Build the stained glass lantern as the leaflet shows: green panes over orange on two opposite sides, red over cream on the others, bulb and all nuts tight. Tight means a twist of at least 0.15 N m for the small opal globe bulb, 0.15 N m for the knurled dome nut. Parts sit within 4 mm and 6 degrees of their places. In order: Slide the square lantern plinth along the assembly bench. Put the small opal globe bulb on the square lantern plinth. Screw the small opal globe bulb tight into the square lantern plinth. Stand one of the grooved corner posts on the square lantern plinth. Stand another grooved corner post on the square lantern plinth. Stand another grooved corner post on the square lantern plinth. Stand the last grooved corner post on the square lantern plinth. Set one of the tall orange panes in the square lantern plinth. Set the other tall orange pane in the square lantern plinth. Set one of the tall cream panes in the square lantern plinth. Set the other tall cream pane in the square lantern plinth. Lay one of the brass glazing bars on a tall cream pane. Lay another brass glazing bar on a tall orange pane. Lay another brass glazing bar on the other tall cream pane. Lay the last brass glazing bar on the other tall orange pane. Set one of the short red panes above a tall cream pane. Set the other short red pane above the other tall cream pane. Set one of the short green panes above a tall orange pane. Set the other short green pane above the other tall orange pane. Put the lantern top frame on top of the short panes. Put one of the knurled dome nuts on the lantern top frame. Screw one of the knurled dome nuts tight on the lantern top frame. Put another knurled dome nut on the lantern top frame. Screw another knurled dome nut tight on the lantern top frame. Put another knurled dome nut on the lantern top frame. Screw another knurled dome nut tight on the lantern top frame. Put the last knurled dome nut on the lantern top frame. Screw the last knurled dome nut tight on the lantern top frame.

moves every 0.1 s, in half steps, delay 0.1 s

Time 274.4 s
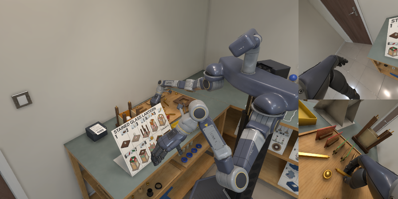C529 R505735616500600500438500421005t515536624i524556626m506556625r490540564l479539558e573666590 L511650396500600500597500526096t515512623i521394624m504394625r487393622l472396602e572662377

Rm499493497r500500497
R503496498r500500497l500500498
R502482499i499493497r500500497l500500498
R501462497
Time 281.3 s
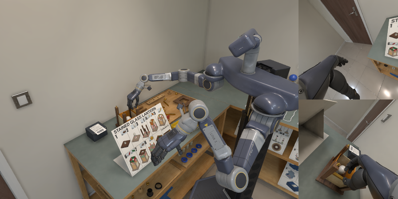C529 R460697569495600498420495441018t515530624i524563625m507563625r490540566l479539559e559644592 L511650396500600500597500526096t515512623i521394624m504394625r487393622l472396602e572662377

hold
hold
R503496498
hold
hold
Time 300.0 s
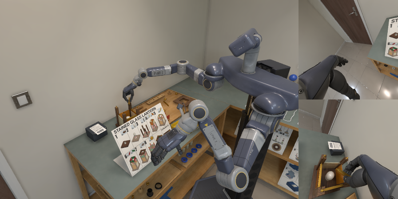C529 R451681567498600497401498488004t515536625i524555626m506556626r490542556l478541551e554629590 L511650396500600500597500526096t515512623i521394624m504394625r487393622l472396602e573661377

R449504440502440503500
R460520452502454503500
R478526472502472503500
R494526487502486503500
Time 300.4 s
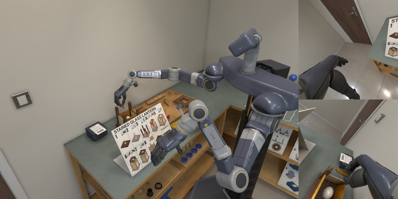C529 R438682554498600497415496447004t515536625i524555626m506556626r490542556l478541551e538636577 L511650396500600500597500526096t515512623i521394624m504394625r487393622l472396602e573662377

R501514497
hold
hold
R503498498
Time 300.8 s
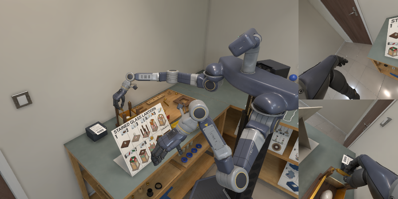C529 R437686552496600498419496442004t515536625i524555626m506556626r490542556l478541551e536638574 L511650396500600500597500526096t515512623i521394624m504394625r487393622l472396602e573661377

hold
hold
hold
hold
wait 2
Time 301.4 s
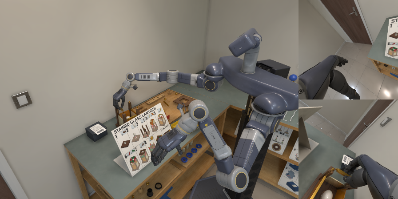C529 R437686552496600498419496442004t515536625i524555626m506556626r490542556l478541551e536638574 L511650396500600500597500526096t515512623i521394624m504394625r487393622l472396602e573661377

R504498499
hold
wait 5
R503504498497500499500
R502510496496500501500
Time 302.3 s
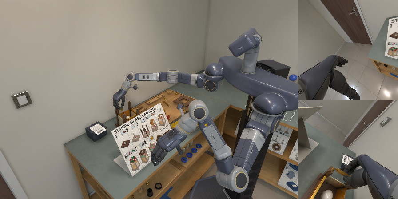C529 R437686552496600498419496442004t515536625i524555626m506556626r490542556l478541551e536638574 L511650396500600500597500526096t515512623i521394624m504394625r487393622l472396602e573662377

R502514496
R503514498
R504512499
R504510499
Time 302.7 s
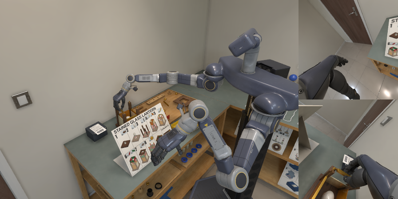C529 R437689552496600496419495442004t515536625i524555626m506556626r490542556l478541551e536641574 L511650396500600500597500526096t515512623i521394624m504394625r487393622l472396602e573662377

R503506501
hold
hold
hold
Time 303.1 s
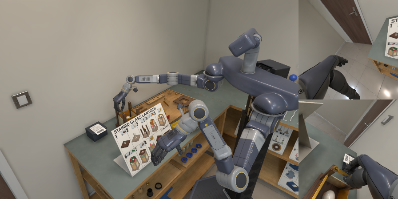C529 R437691552496600496419495442004t515536625i524555626m506556626r490542556l478541551e536642574 L511650396500600500597500526096t515512623i521394624m504394625r487393622l472396602e573662377

R503516498e499506496
R503538498e497514492
R503552498e496524488
R503556498e494528485
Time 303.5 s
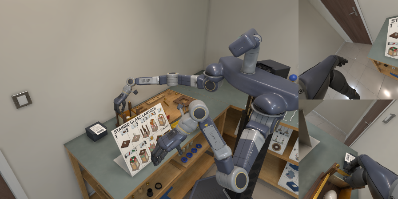C529 R437695552496600496419495442004t515536625i524555626m506556626r490542556l478541551e536643573 L511650396500600500597500526096t515512623i521394624m504394625r487393622l472396602e573662377

R503546501
R504530499
R503512498
R503502498
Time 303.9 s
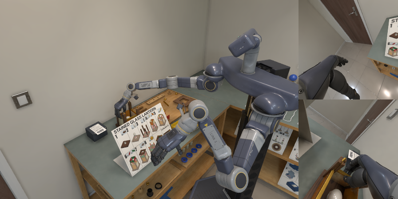C529 R437706552496600496419495442004t515536625i524555626m506556626r490542556l478541551e536648571 L511650396500600500597500526096t515512623i521394624m504394625r487393622l472396602e573662377

hold
hold
Rt502512496i499493497m500494497r500501500
R502496499t501504499i500498499m500498499
Rt500499500i500501500m500501500r500499500
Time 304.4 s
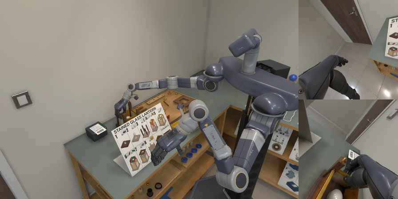C529 R437706552496600496419495442004t515536625i524555626m506556626r490542556l478541551e536649571 L511650396500600500597500526096t515512623i521394624m504394625r487393622l472396602e573662377

Rt500498500i500502500m500502500r500499500
Rt500497500i500503500m500503500
R504494499t500496500i500504500m500504500
R504478499t500496500i499506500m500505500r500500503l500500503
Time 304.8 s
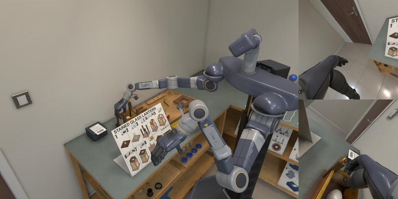C529 R437706552496600496419495442010t515533625i524558626m506558626r490542556l478541551e536648571 L511650396500600500597500526096t515512623i521394624m504394625r487393622l472396602e573662377

R504460499t500498500r500499504l500499503
R503454498r500499507l500499504
R502458499l501499504
R503474498r500500504l500500503
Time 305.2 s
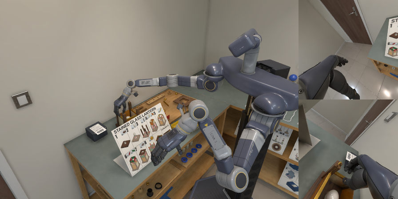C529 R437698552496600496419495442018t515530625i523563626m506563626r491540562l478540555e536646573 L511650396500600500597500526096t515512623i521394624m504394625r487393622l472396602e573662377

Rl500500502
R503498501r500500502l500500502
hold
Rl501499502
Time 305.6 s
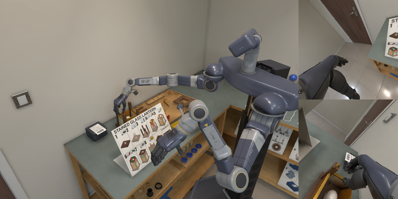C529 R437697552496600496419495442018t515530625i523563626m506563626r491540565l478540558e536644573 L511650396500600500597500526096t515512623i521394624m504394625r487393622l472396602e573662377

hold
Re499516491
Re495526486
Re495524486
hold
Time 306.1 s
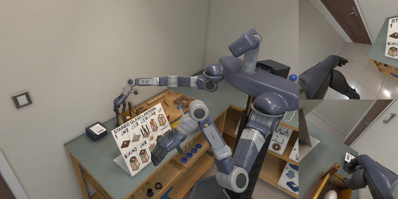C529 R437696552496600496419494442018t515530625i523563626m506563626r491540566l479539560e536647572 L511650396500600500597500526096t515512623i521394624m504394625r487393622l472396602e573662377

hold
hold
R511484505m500501500
R520472515t500499500i500501500m500502500
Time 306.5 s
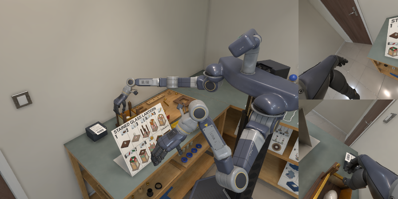C529 R437696552496600496419495442018t515530625i523563626m506563626r491540566l479539560e536649572 L511650396500600500597500526096t515512623i521394624m504394625r487393622l472396602e572662377

R541470535500502500500
R561478553500504500500
R576488571500504500500
R586498579499504498500
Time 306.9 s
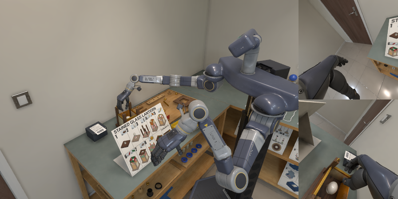C529 R445691560496600497418495443020t515529625i523564626m506565626r491540566l479539560e544649580 L511650396500600500597500526096t515512623i521394624m504394625r487393622l472396602e572662377

R591504583501506497500
R591510583501506497500
R591514583501504497500e575518528
R591518583501504497500e575512524
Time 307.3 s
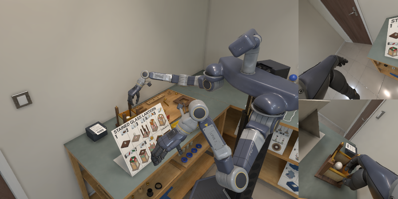C529 R464692578497600497416495447020t515529625i523564626m506565626r491540566l479539560e562655590 L511650396500600500597500526096t515512623i521394624m504394625r487393622l472396602e572662377

R591520583502504499500e573514518
R590522584502504499500e567518509
R589524582501506497500e561514507
R589526582501506497500e556512503
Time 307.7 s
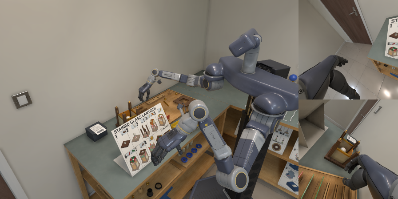C529 R483697598497600498414496449020t515529625i523564626m506565626r491540566l479539560e579659595 L511650396500600500597500526096t515512623i521394624m504394625r487393622l472396602e573662377

R589528582502504499500e552510501
R590532581502504499500e546506500
R590536581501506497500
R587538581501506497500
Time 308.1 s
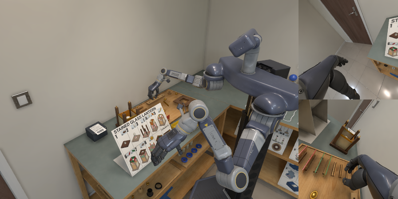C529 R502704617498600499412498453020t515529625i523564626m506565626r491540566l479539560e591661595 L511650396500600500597500526096t515512623i521394624m504394625r487393622l472396602e572662377

R583542578502504499500
R580544573502504499500
R569548561502504499500
R554546550502504499500
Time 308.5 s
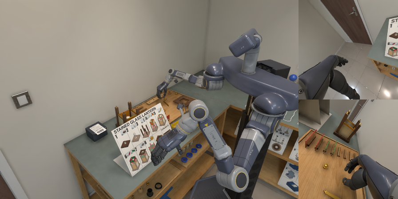C529 R519712633499600499410498456020t515529625i523564626m506565626r491540566l479539560e596662595 L511650396500600500597500526096t515512623i521394624m504394625r487393622l472396602e573662377

R534540532
R517530515e490496502
R508516504502500499500
hold
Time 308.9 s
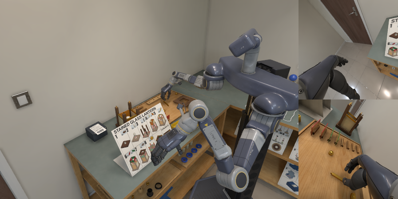C529 R529723642499600499409499458020t515529625i523564626m506565626r491540566l479539560e593662595 L511650396500600500597500526096t515512623i521394624m504394625r487393622l472396602e573662377

hold
hold
hold
hold
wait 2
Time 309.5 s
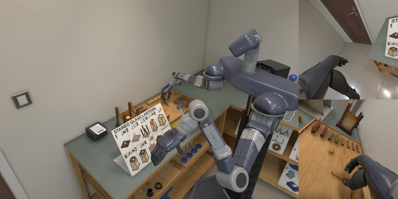C529 R529723643500600500409500458020t515529625i523564626m506565626r491540566l479539560e593662595 L511650396500600500597500526096t515512623i521394624m504394625r487393622l472396602e572662377

R502514499
R502530499
R502540499502500499500
R502540499t500506500i500494500m500495500
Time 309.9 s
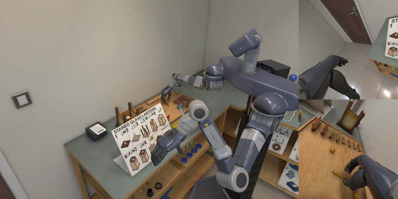C529 R529728643500600500409500458020t515529625i523564626m506565626r491540566l479539560e592663595 L511650396500600500597500526096t515512623i521394624m504394625r487393622l472396602e572662377

R503532498t500507500m500494500
R504522499t500507500i500493500m500494500
R502510499t500506499i500493499m500494499
Rt500506499i500493499m500494499
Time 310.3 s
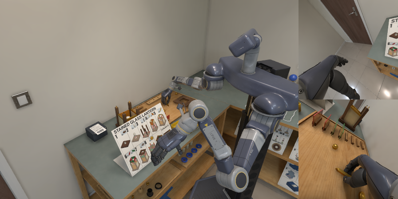C529 R529734643500600500409500458008t515535625i524558626m506558626r491540566l479539560e588664594 L511650396500600500597500526096t515512623i521394624m504394625r487393622l472396602e572662377

Rt500501499i500498499m500494499
Rt501507498i499497499m500498499
Rt501513496i499495498m500497498r500500497l500500498
Rt502518494i498493497m499495497
Rl501500497
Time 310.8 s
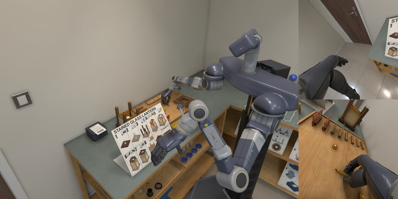C529 R529734643500600500409501458005t515535625i524556626m507556626r491540565l479539559e588664594 L511650396500600500597500526096t515512623i521394624m504394625r487393622l472396602e572662377

Ri498492497m499493496r499500497
Rl501501497
Rm500493497r500500497
R503498498
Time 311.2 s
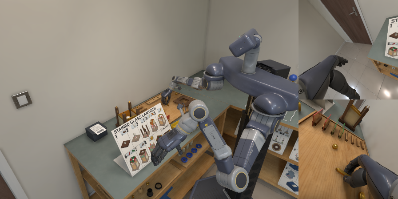C529 R529734643500600500409501458004t515537624i523556626m506556625r490540561l479539556e588664594 L511650396500600500597500526096t515512623i521394624m504394625r487393622l472396602e572662377

R503482498r500501497l500500498
R501460497
R489438491501506502500
R472426478501514502500t501515495r500501498l500501498e547496501
